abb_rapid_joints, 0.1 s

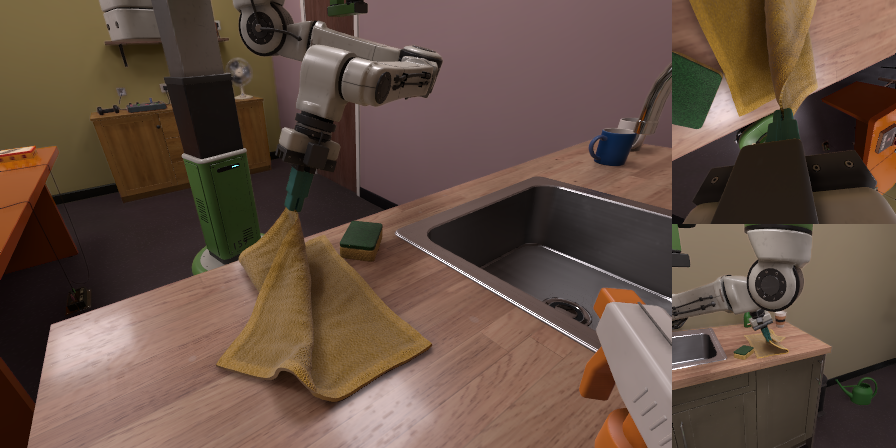R joints -36 74 94 114 -86 -74 -57, 649 -227 1011, -13 -35 -93, -33 -87 37, 2. Torso joints 503. Camera 1088 -566 1251, -62 63 -46, 73 69 -5
MoveAbsJ [-35.8,74.2,94.1,114.4,-85.6,-74.3,-57.0], vmax, fine, tool0;
g_MoveTo 2.2;
Set_torso [502.7];

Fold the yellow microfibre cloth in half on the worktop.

MoveAbsJ [-38.9,72.4,95.3,114.5,-85.6,-73.1,-53.8], vmax, fine, tool0;
g_MoveTo 0.0;
